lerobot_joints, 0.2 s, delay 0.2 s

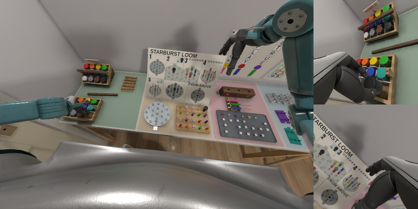R joints 60 37 -31 119 44 -110 44, 495 -222 331, 0 0 -100, 100 0 0, 96, tips 15 -12 123, 21 106 124, 4 106 125. L joints 81 89 -118 133 19 -71 114, 323 435 98, 0 0 -100, -71 -71 0, 17, tips 15 -24 125, 16 -68 126, 7 -44 65. Torso joints 364. Base. Camera 116 8 603, 49 6 -87, 11 -99 0
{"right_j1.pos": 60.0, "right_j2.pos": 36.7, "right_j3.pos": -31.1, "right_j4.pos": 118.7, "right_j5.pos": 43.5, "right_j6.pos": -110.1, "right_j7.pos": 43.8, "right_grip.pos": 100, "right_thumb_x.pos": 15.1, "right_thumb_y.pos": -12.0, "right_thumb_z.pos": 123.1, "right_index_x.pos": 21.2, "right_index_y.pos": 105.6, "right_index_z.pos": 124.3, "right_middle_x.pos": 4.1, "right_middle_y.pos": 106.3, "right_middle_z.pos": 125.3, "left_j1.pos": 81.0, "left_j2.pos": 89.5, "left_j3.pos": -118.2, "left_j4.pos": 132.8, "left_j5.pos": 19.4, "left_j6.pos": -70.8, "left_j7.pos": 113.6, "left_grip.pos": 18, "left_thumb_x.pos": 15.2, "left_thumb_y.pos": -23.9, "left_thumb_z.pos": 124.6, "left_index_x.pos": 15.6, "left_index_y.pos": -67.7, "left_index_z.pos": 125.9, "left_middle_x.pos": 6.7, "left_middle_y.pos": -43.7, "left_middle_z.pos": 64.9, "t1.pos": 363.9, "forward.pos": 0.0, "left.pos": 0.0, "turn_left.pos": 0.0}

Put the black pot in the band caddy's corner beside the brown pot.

{"right_j1.pos": 60.0, "right_j2.pos": 36.7, "right_j3.pos": -31.1, "right_j4.pos": 118.7, "right_j5.pos": 43.5, "right_j6.pos": -110.1, "right_j7.pos": 43.8, "right_grip.pos": 100, "right_thumb_x.pos": 15.0, "right_thumb_y.pos": -12.0, "right_thumb_z.pos": 123.1, "right_index_x.pos": 21.2, "right_index_y.pos": 105.6, "right_index_z.pos": 124.3, "right_middle_x.pos": 4.0, "right_middle_y.pos": 106.3, "right_middle_z.pos": 125.3, "left_j1.pos": 80.5, "left_j2.pos": 88.6, "left_j3.pos": -118.5, "left_j4.pos": 132.3, "left_j5.pos": 18.8, "left_j6.pos": -70.8, "left_j7.pos": 114.4, "left_grip.pos": 2, "left_thumb_x.pos": 15.9, "left_thumb_y.pos": -30.6, "left_thumb_z.pos": 123.5, "left_index_x.pos": 16.3, "left_index_y.pos": -60.8, "left_index_z.pos": 124.5, "left_middle_x.pos": 6.7, "left_middle_y.pos": -43.7, "left_middle_z.pos": 64.8, "t1.pos": 363.9, "forward.pos": -0.1, "left.pos": 0.1, "turn_left.pos": 0.0}
